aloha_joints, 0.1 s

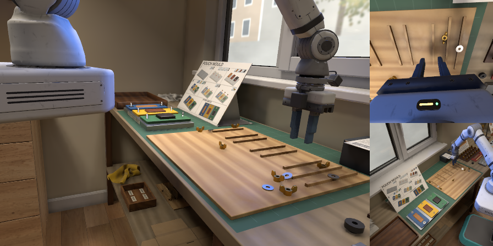R joints 37 57 86 1 37 -25, 550 -361 90, 0 1 -100, -21 -98 -1, 33. Torso joints 610. Base. Camera -95 -633 270, 64 73 -24, 76 -65 5
[0.638, 0.995, 1.501, 0.010, 0.650, -0.434, 0.30, 0.610, 0.000, 0.000, 0.000]

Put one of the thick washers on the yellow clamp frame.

[0.715, 1.051, 1.377, 0.004, 0.715, -0.473, 0.30, 0.610, 0.000, 0.000, 0.000]
